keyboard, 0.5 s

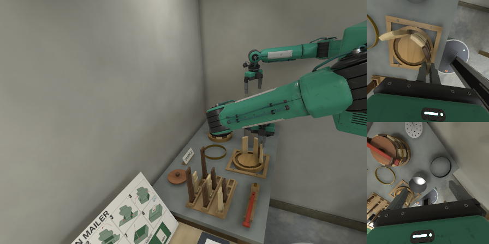R 408 429 1256, 1 100 1, 86 -1 50, 110. L 356 625 913, 1 100 0, 89 0 -45, 10. Base. Camera 770, -5 44 90, 99 11 0

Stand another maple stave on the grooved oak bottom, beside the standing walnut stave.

L> f19 x10
